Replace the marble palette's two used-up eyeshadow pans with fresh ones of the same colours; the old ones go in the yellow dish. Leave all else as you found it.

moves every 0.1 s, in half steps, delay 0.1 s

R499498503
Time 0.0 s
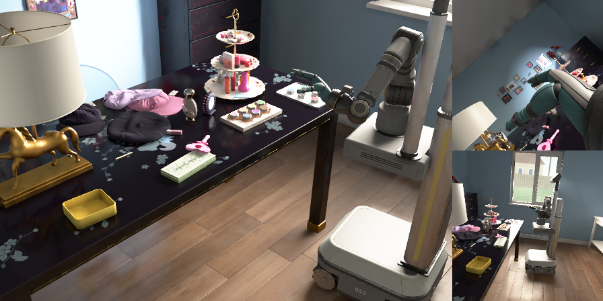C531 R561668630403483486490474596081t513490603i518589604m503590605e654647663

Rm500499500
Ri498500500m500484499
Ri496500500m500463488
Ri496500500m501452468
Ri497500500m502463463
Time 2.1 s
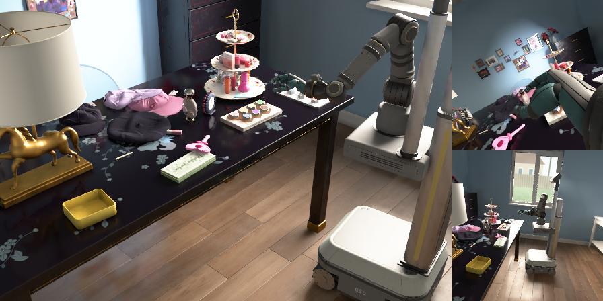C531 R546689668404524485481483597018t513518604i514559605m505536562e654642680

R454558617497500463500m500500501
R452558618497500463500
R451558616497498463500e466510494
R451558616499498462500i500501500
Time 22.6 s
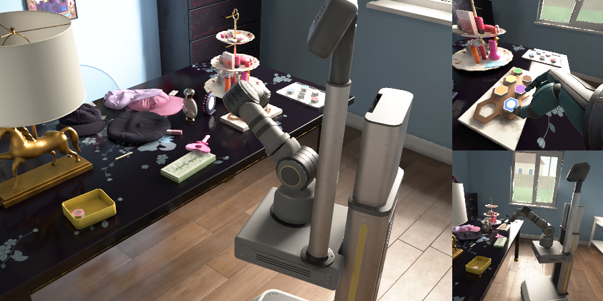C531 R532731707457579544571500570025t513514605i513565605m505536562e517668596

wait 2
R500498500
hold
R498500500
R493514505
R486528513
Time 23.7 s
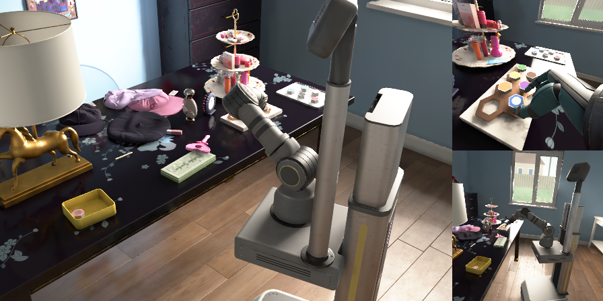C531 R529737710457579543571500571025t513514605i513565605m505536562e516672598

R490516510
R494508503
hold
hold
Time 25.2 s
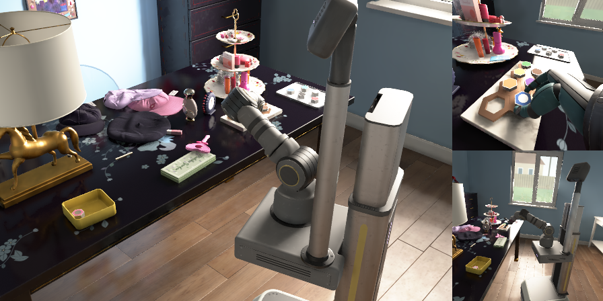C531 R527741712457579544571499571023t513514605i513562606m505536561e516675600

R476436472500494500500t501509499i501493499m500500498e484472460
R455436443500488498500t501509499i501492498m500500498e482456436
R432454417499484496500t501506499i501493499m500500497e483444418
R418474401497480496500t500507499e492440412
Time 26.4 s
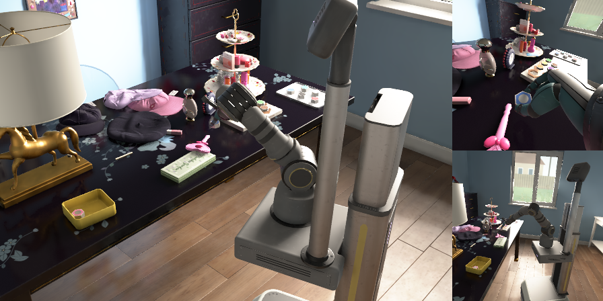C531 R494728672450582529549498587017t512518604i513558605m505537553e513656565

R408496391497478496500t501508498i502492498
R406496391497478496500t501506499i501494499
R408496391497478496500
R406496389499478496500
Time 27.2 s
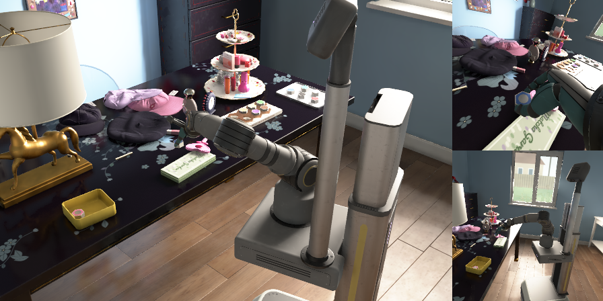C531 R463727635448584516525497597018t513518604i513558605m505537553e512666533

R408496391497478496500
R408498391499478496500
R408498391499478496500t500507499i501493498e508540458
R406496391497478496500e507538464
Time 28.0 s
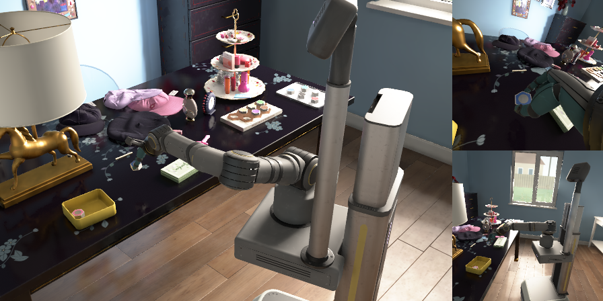C531 R434727600450587502501498600018t512517604i513558605m505537553e514680517

R408496391499478496500t501513497i501488497
R409498393499478496500t501514497i501487497
R411502395498478498500t501516496i502485496
R416510402498478498500e474532515
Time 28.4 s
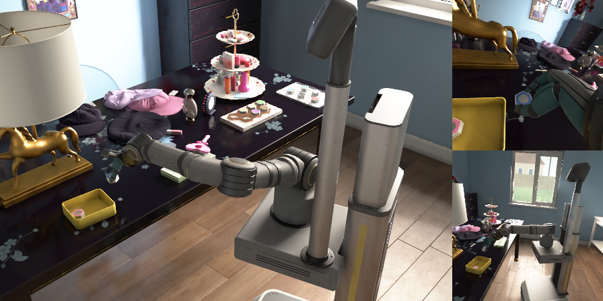C531 R416726579452588494486499599017t512518604i512558605m505537553e513684516

R438524428498484498500
R461538454
R482532481500494500500
Rt501513498i502487497
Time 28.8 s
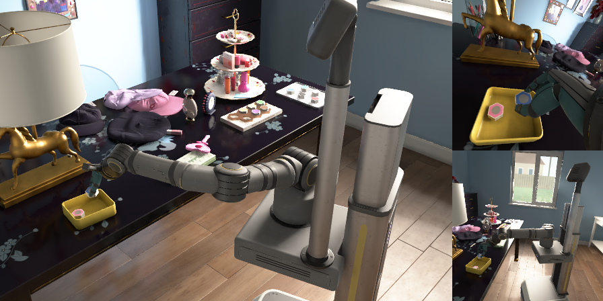C531 R405729565455588489477500597017t512518604i513558605m505537553e509690519

Rt500507499i501492498
R500500502498500500500t500506499i501494499
hold
hold
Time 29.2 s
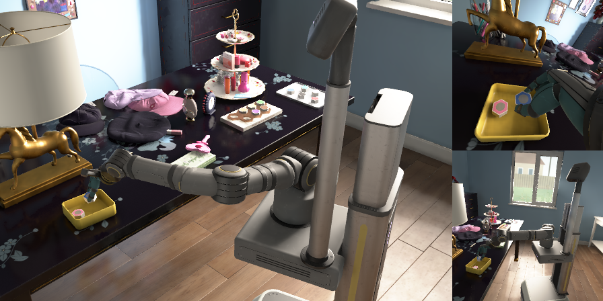C531 R404732564454588489475500597017t512518604i513558605m505537553e508691519

R500512500t501507499
R500528500500502500500
R500546500
R500552500
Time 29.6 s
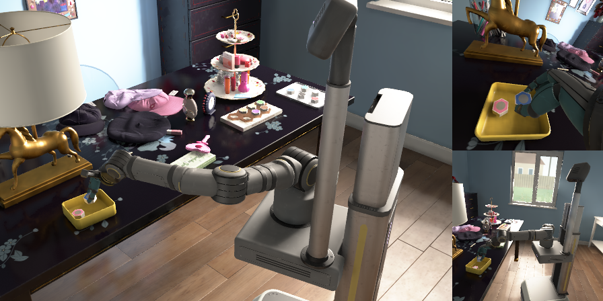C531 R404734564454588488476500597018t512518604i513558605m505537553e508691519

R500548502
R500538502
R500522502
hold
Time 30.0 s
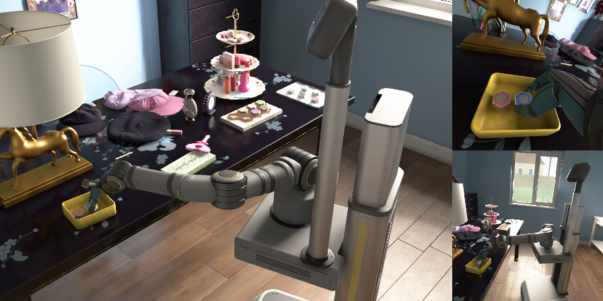C531 R404742564454588489476500597018t512518604i513558605m505537553e508695518

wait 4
R502498502
hold
hold
hold
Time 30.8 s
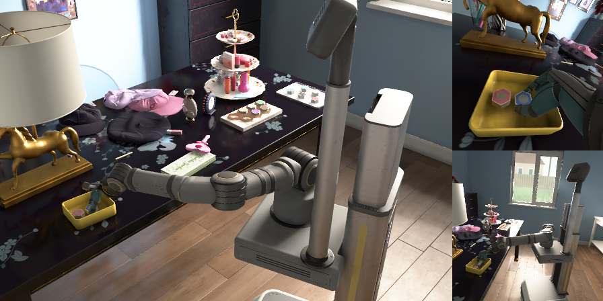C531 R404743564454588489476500597018t512518604i513558605m505537553e508695518

Rt501505499i501495499
Rt500502500i500498500
Rt500499500i500501500
Rt500499500i500501500
Rt500498500i500502500
R500498502t500497500i500502500
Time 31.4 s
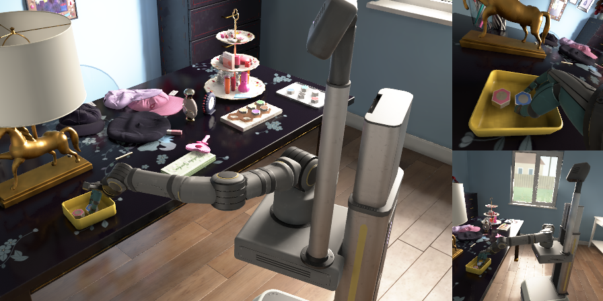C531 R404743564454588489476500597019t512517605i513559606m505537553e508695518

Rt500496500i500504500
Rt500498500i500504500m500499503
Rm500499506
Ri500502500m500499506
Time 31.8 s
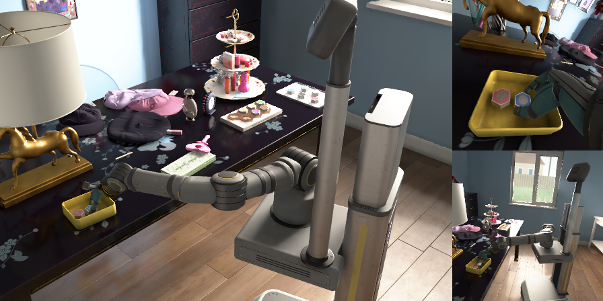C531 R404743564454588489476500597024t512513605i513563606m505537553e508695518

Rm500500505
Rm500500504
R500494502
R500474502
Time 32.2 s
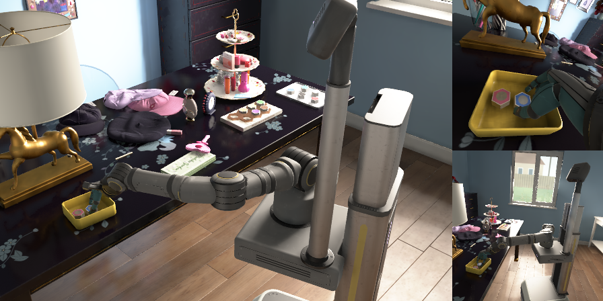C531 R404743564454588489476500597025t512513605i513565606m505536560e508695518

R503450506
R512422518500504502500
R525410536501510504500e513462495
R547422564501518508500m500500501e520466488
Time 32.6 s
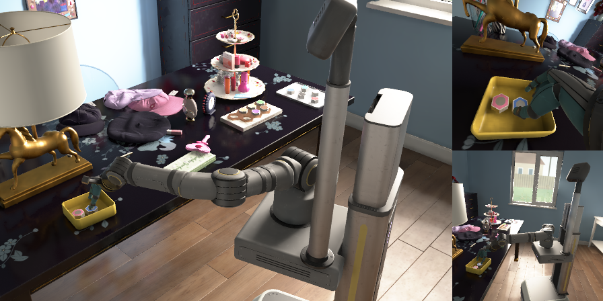C531 R404736565454588489477500597025t512513605i513565606m505536562e508692518

R563448588500524510500e522472486
R577468606500528512500e522478486
R580478611500528512500e518482488
R580480613501530514500
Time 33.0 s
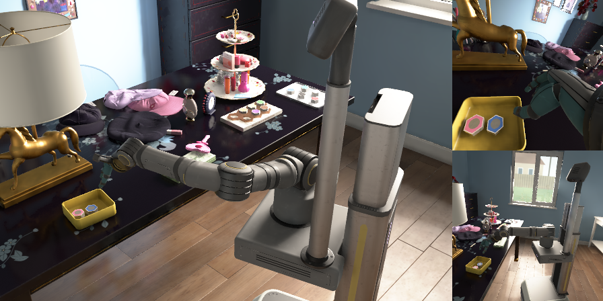C531 R413726577449586495488499599025t512513605i513565606m505536563e512686516

R580482613501530514500
R580482613501530514500
R580480613502530512500
R580480613502530512500
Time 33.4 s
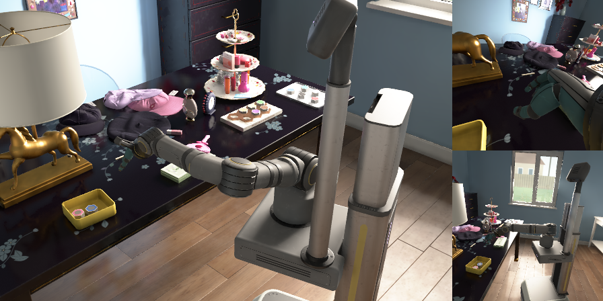C531 R425723594442582503503499600025t512513605i513565606m505536563e513683516

R580480613502530512500e490486520
R578482612500530512500e486484525
R575482606500528512500e483486528
R561486588502524510500e485486527
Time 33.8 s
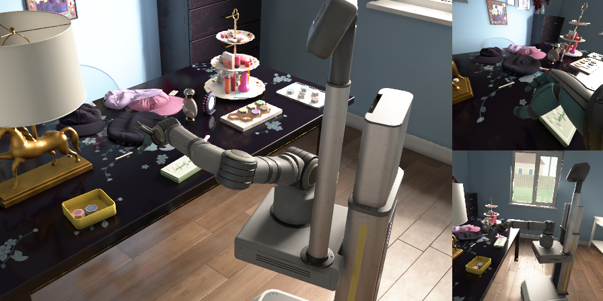C531 R440719615438577515522499597025t512513605i513565606m505536563e512679520

R547490566501518508500e488490523
R528494540e492496514
Re497500505
R505498507500502502500
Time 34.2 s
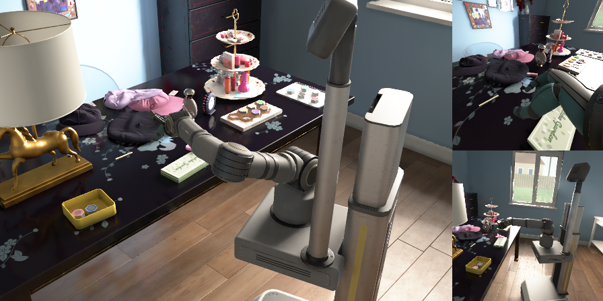C531 R448717628436573523533500594025t512513605i513565606m505536563e510677524

hold
hold
hold
B500498498
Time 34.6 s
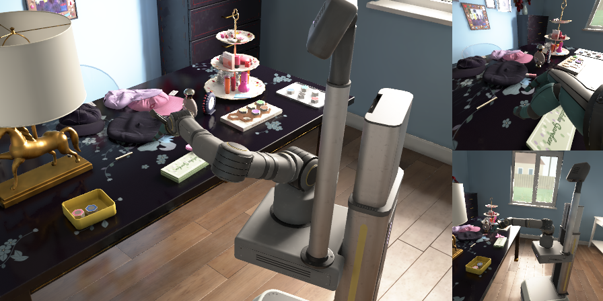C531 R449717628435573523534500594025t512513605i513565606m505536563e510677524

B500492493
B500482485
B499472476
B498463468
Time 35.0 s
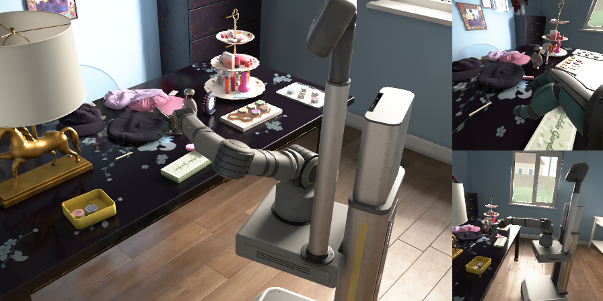C531 R453717636436573525537500593025t512513605i513565606m505536563e511677528

R500500502 B498456461
B498448454
B497441448
B496436443
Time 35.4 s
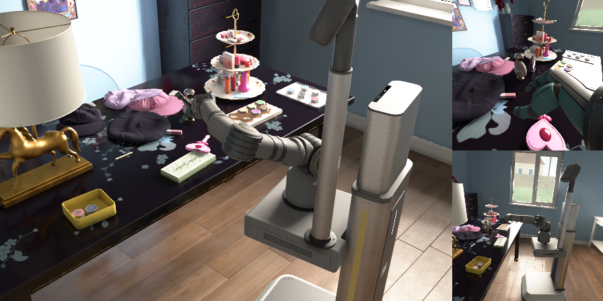C531 R473717666440573533547500588025t512513605i513565606m505536563e517677550

B496432440
B496429437
B495426435
B495426435
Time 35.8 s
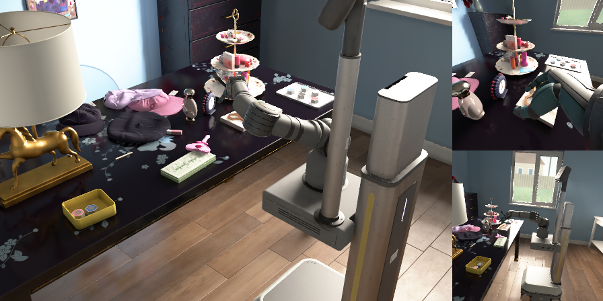C531 R508717705446573542562500579025t512513605i513565606m505536563e531677583

B495427436
B495430438
B496433440
B496437444
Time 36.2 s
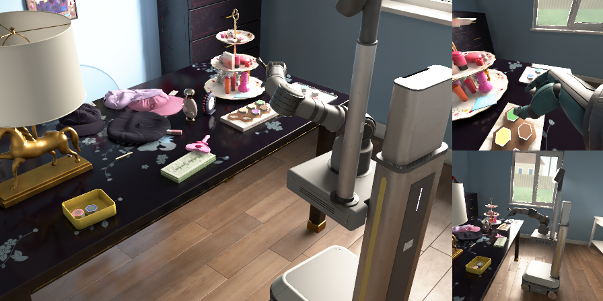C531 R552717740455573551575500566025t512513605i513565606m505536563e553677615

B497443449
B497450456
B498457463
B499466470
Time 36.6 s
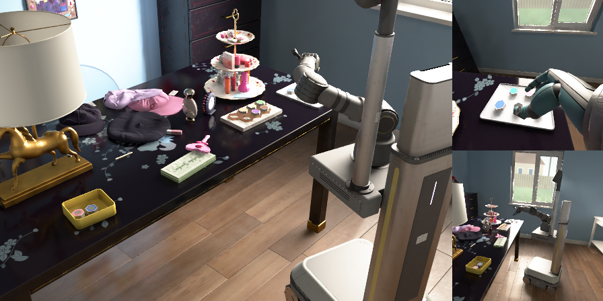C531 R590717760462573557584500555025t512513605i513565606m505536563e574677638

B500475478
B500485486
hold
hold
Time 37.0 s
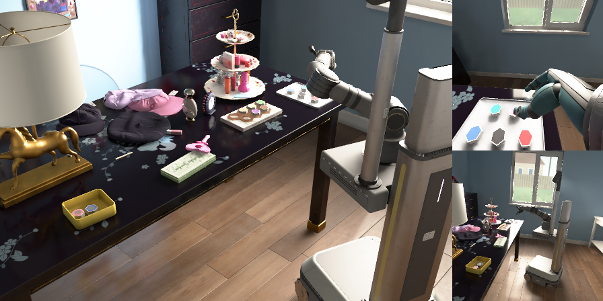C531 R606717767466573559587500550025t512513605i513565606m505536563e585677647

hold
hold
hold
R510520503
R518544507
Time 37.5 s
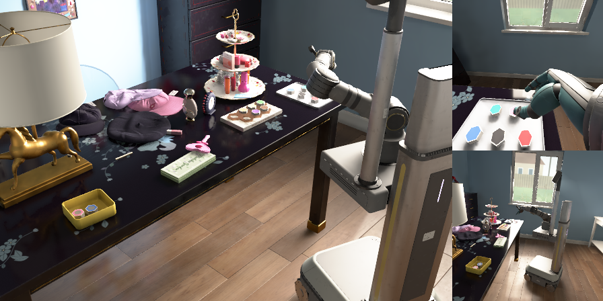C531 R606717767466573559587500550025t512513605i513565606m505536563e585677647

R523574513
R523590519
R513586521
R505570522
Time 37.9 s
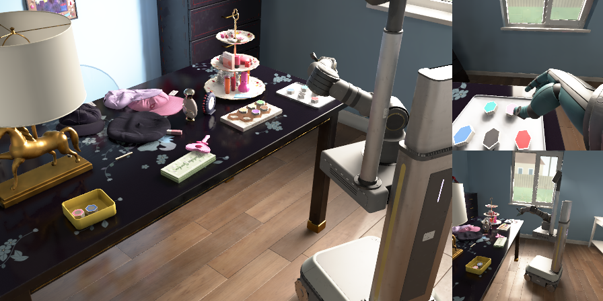C531 R608727768466573559587500550025t512513605i513565606m505536563e586676651

R499542514
hold
hold
hold
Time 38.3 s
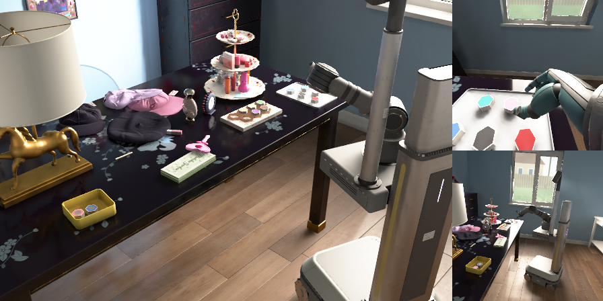C531 R609736771466573559587500550025t512513605i513565606m505536563e587677657

hold
R497512510
R491524521
R486536530
R483540533500502500500
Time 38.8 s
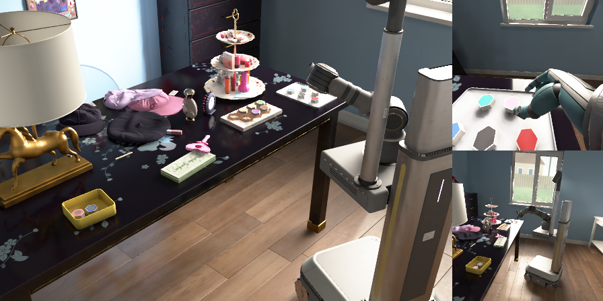C531 R608737772466573559586500550025t512513605i513565606m505536563e587678658

R484534529
R489528522
hold
hold
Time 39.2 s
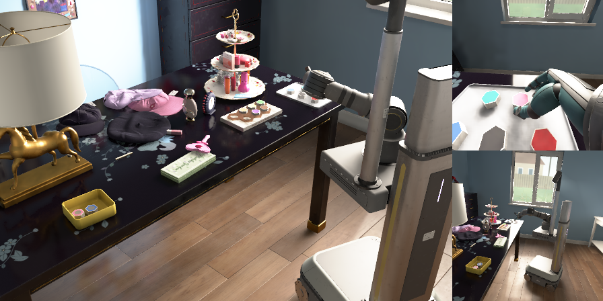C531 R606743777466573560587500549025t512513605i513565606m505536563e585685662

hold
R499500502
hold
hold
hold
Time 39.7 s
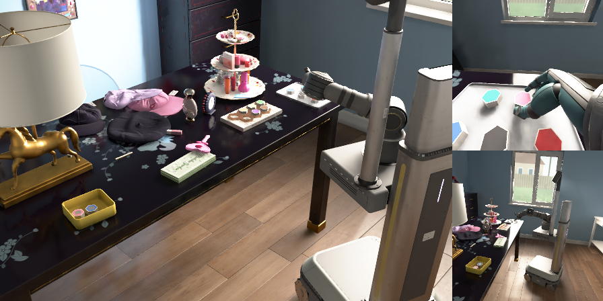C531 R605744778466573560587500549025t512513605i513565606m505536563e585686663

Rt501505500i500495500
hold
Rt501505500i500495500
Rt500505500i500494500
Ri500494500
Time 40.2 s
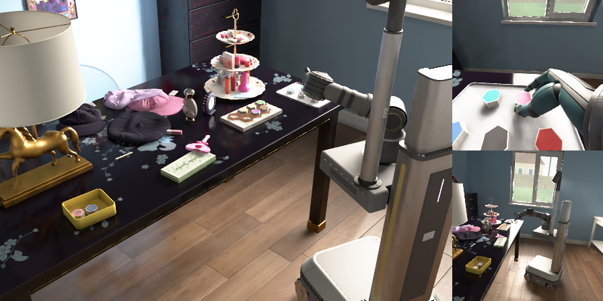C531 R605744778466573560587500549019t513517605i513561606m505536563e585687663

Rt500503499i500495499m500500499
Rt500510498i501490497m500500498
Rt501516496i502485495m500500497
R503486500t501517496
R503466500t502518496i502484496m500500497
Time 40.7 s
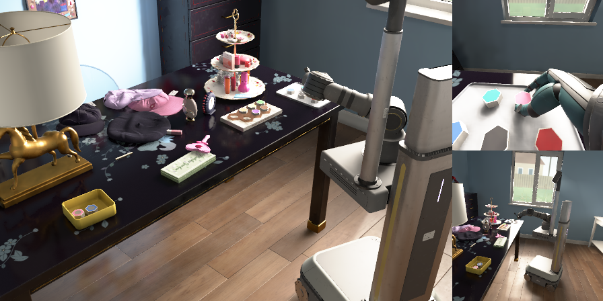C531 R605744778466573560587500549016t512518604i513558605m505536561e585686663

R489444491500494500500m500500497e502476478
R465434476500484500500e508452462
R436442458500472500500m500500497e516430449
R413462442500462500500
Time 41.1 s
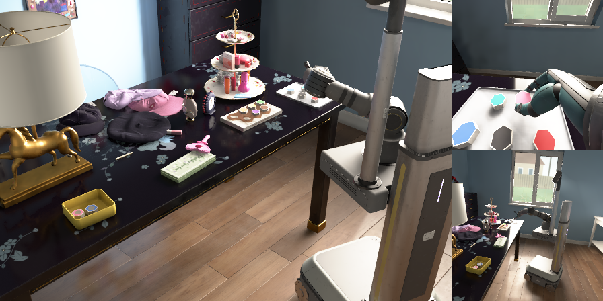C531 R602736776463573558584500554016t513519605i512558606m506536557e585683660

R401482432500458500500
R396494428499456502500m500500498
R395496427497454500500
R392492427499454502500
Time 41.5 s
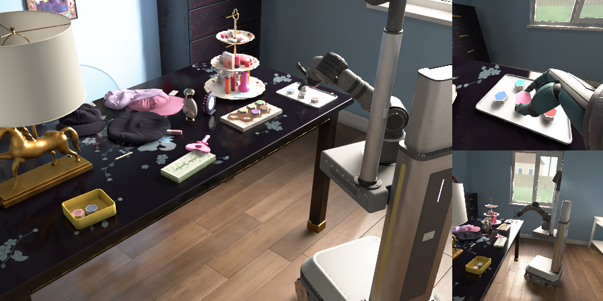C531 R585733764451573548569500572016t513519605i512558606m506536555e592666652

R389486427500452500500i503483495m500501499
R386486427502452501500
R388490429502452501500
R389492427499452502500
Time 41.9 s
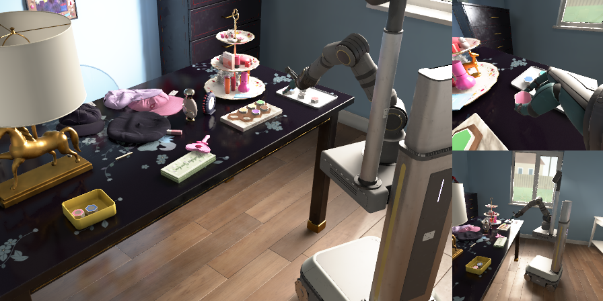C531 R566731751440573533548500588016t513519605i513558606m506537553e608651656

R391492428499452502500
R391492428499452502500
R391494428500452500500
R389494427500454500500
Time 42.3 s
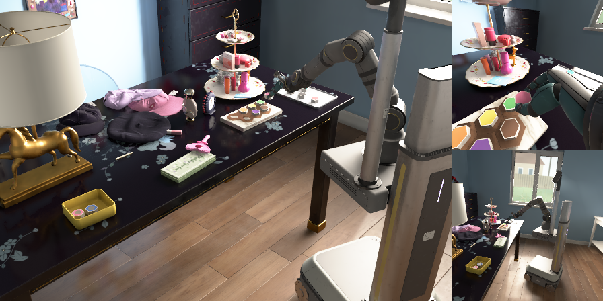C531 R548730739433573515522500598016t513519605i514558606m506537553e613649658

R389494427500454500500
R389494427499454502500
R392496430499454502500
R395504432499456502500
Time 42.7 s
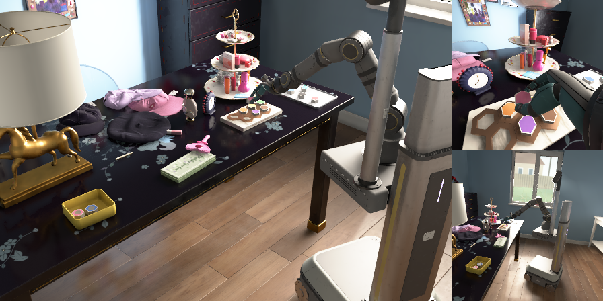C531 R529730726432573497495500600016t513519605i514558606m506537553e612650660

R414516445499462502500
R442532463499474502500
R471534482
R489524494
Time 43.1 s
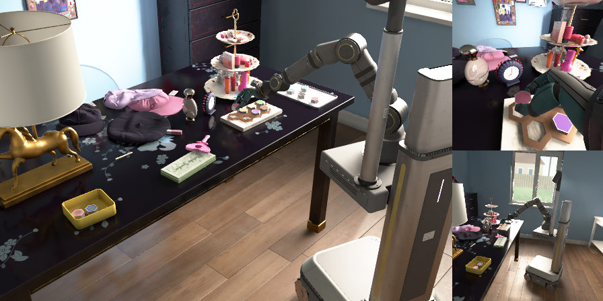C531 R515733717434573483476500597016t513519605i514558606m506537553e610654667

R497510497500498500500
hold
hold
hold
hold
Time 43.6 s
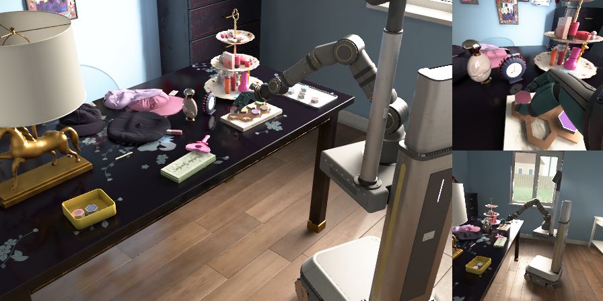C531 R514735716434573482474500597016t513519605i514558606m506537553e609656669

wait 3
R502500501
R502504501501502496500
R500508503502502488500
R499510502503502484500
R497512500502502481500
R497512500502504481500
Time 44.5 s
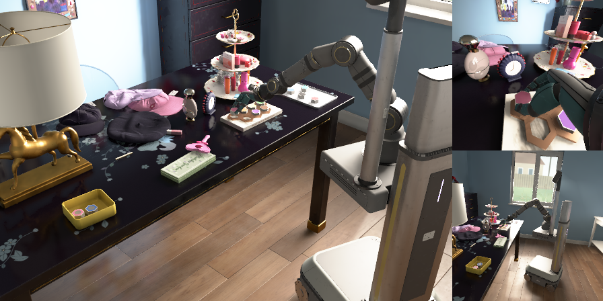C531 R514736716437576484475500597016t513519605i514558606m506537553e606656666

R497510500503502484500
R499508502
R500508503
R500506500500502500500
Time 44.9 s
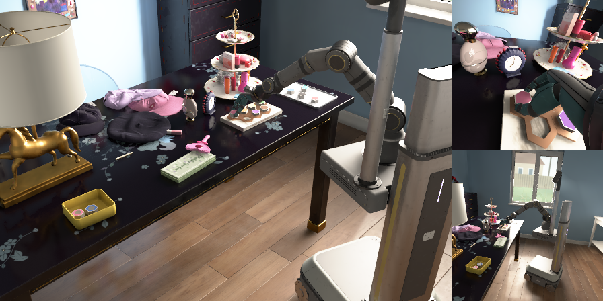C531 R514739716444582485476501597016t513519605i514558606m506537553e601658659

R500508500498502506500
R503510500496500515500
R507510504495500522500t503517495i501484495m500501499
R507504504494500523500
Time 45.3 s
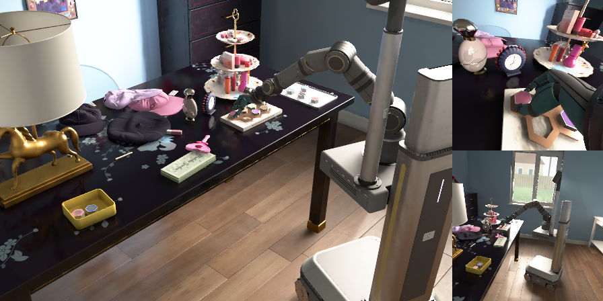C531 R513740716442580485477502597016t513519605i514558606m506537553e601659661

R506502502496500517500
hold
hold
hold
